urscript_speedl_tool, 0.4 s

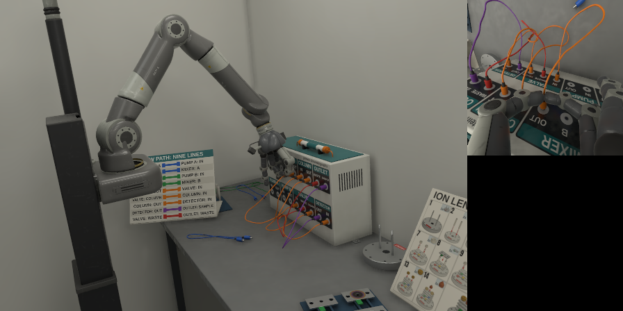R 141 483 1521, 31 93 -21, -45 34 83, 0, tips 0 -14 158, 30 104 172, 0 8 160, -30 104 172. Base. Camera 689, -3 25 97, 99 11 0

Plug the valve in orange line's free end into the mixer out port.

speedl(in_tool([0.000, 0.002, -0.002, 0.00, 0.00, -0.02]), a=5)
rq_move(255)
set_thumb([0.000, 0.006, -0.003])
set_index([0.000, -0.003, 0.001])
set_middle([0.000, -0.010, -0.005])
set_ring([0.000, -0.004, 0.001])
set_base([0.000, 0.000, 0.000])
